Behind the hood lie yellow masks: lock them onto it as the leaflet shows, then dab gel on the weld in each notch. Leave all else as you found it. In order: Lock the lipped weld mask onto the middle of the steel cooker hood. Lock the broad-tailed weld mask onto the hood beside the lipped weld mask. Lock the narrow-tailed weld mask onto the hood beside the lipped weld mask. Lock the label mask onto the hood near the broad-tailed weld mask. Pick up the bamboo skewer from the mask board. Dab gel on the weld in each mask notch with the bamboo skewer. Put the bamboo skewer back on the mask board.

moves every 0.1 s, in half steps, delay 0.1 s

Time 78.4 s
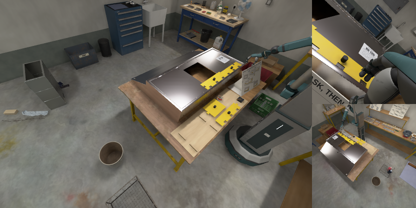C550 R773692562499600501445498583045t515517625i523577625m506577625e831587483

R618506446499514498500
R617506447499514498500
R604506452497514499500
R586506461497514499500
R559504476499510498500
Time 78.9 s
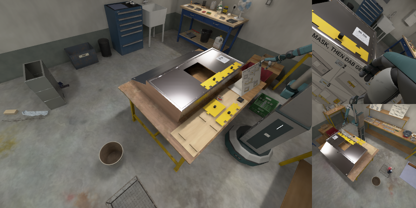C550 R802693548499600501456499590045t515517625i523577625m506577625e845578469

R540504486
R521502494499502498500
hold
hold
hold
hold
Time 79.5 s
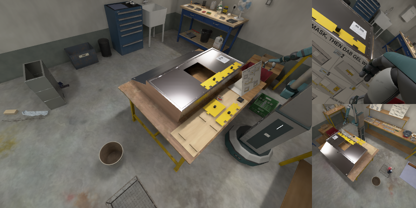C550 R809694545500600501459499591045t515517625i523577625m506577625e848576466

hold
B497500500
B490500500
B481500500
B474500500
B467500499
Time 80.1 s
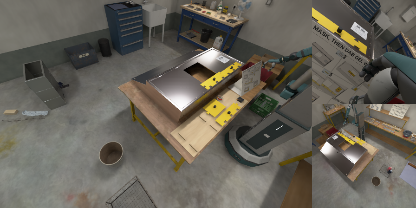C550 R806694542500600500459500591045t515517625i523577625m506577625e845576463

B460500499
B453500499
B447500499
B443500499
B439500499
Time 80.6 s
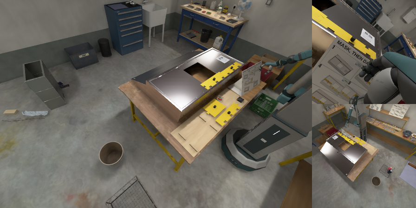C550 R789694528500600500460500591045t515517625i523577625m506577625e828576448

B435500499
B431500499
B429500499
B428500499
B428500499
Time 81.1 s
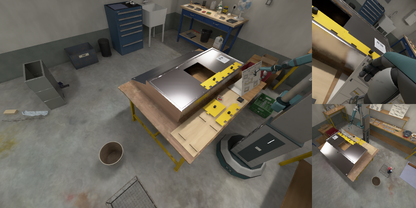C550 R762694505500600500460499592045t515517625i523577625m506577625e801576425

B428500499
B429500499
B431500499
B433500499
B438500499
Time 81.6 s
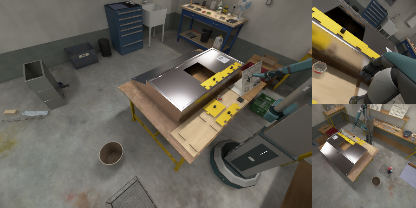C550 R733694480500600501460499592045t515517625i523577625m506577625e772576401

B443500499
B448500500
B453500500
B459500500
B465500499
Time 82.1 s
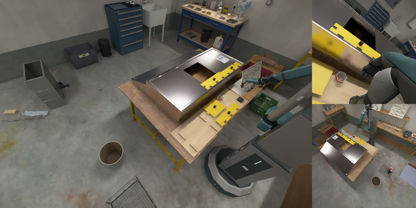C550 R710694461500600501460499592045t515517625i523577625m506577625e749576381

B473500499
B480500500
B488500500
hold
hold
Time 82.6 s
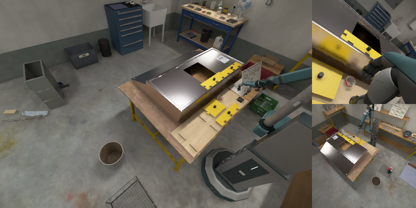C550 R700694452500600501461499592045t515517625i523577625m506577625e739576373

hold
hold
R499502498
R501510497
R500524496
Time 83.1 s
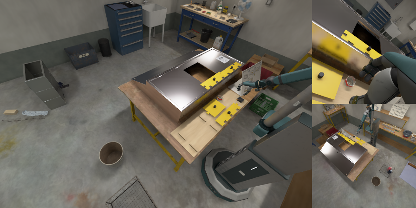C550 R700694452500600501461499592045t515517625i523577625m506577625e739576373

R499548492
R499570487500498500500t500501500i500499500m500499500
R500588485
R501600482500498500500t500502500i501500500
R501606480500498500500i500499500m500499500
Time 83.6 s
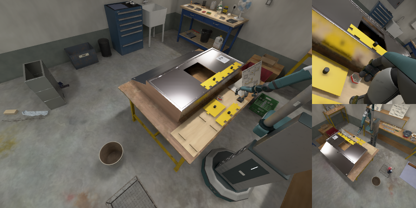C550 R700708450500600500460500592044t515517625i523576625m506577625e734580383

R499606481500498500500i500500501
R499606481500498500500t501505499i500498500m500498500
R500604483500498500500t500501500
R501594487
R501582491t500498500
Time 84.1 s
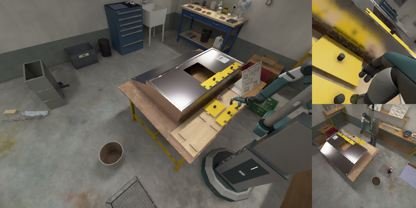C550 R700737445500600500458500591039t515521624i524575625m506575625e723598405

R500556496
R501534497
R500516500
hold
hold
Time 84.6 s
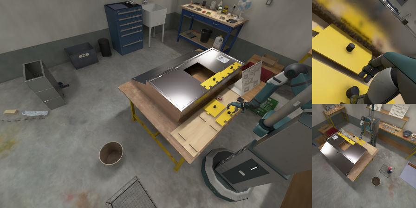C550 R701751444500600500458500591040t515519624i524574625m506574625e719610414

hold
R504514499t500503500i500499500m500499500
R507528497t500508499i500497500m500497499
R507536497t500503500i500499500m500499500
R507534497500502500500t501508498i499496499m500496499
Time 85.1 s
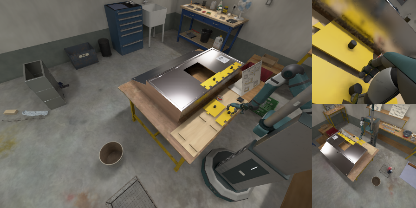C550 R701755444500600500458500591034t515523624i524573625m506572625e718613416

R506520498t500501500i500499500m500499500
Rt500508499i500496500m500496500
R500500500t499496501i500501501m500501501
Rt500501501i500496500m500496501
Rt500502501i500494500m501494500
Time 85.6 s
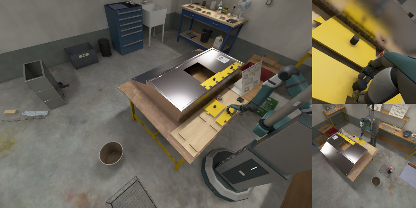C550 R702759443500600500459500591028t515527624i524570625m506570625e718618418

Rt500504499i500497499m500498499
Rt500503500i500496500m500499500
Rt500503500i500496500
Rt500502501i500497501m500501501
Rt500499500i500499500m500499500
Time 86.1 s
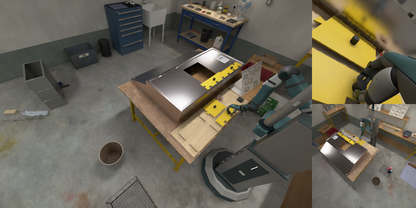C550 R702758443500600500459500591020t515530624i524564626m506567625e718618418

Rt500505499i499497499m500497499
Rt501511497i499494498m500494498
Rt501515495i499492497m500493497
hold
Rt501511496i499493498m500495498
Rt501511497m500495499
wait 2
R500486500
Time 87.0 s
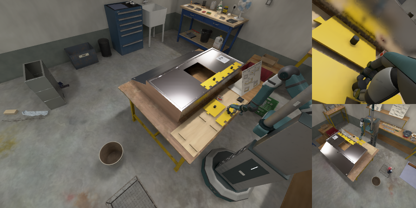C550 R702759443500600500459500591017t515532624i524563625m506564625e718618418

R500470500
R506446504
R512422508500504500500
R519402514500506500500t502513496i499492498m500494498
R525394520500508500500t502515495m500493497
